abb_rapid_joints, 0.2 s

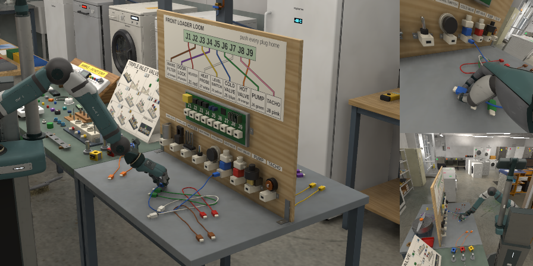R joints -79 50 102 -16 40, 150 632 21, -33 30 -89, 67 74 0, 5, tips 15 33 124, 15 61 126, 7 44 67. Torso joints 668. Base. Camera 2282 148 995, -90 27 -33, 29 96 -1
MoveAbsJ [-78.9,49.5,101.7,-15.7,39.9], vmax, fine, tool0;
g_MoveTo 4.7;
Set_thumb [15.3,33.0,124.3];
Set_index [15.4,61.1,125.6];
Set_middle [6.6,44.4,67.1];
Set_torso [668.4];
Set_base [0.0,0.0,0.0];

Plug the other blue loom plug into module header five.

MoveAbsJ [-79.0,46.7,105.3,-18.2,43.0], vmax, fine, tool0;
g_MoveTo 0.0;
Set_thumb [16.2,43.9,121.4];
Set_index [16.7,50.4,122.4];
Set_middle [6.6,44.3,64.8];
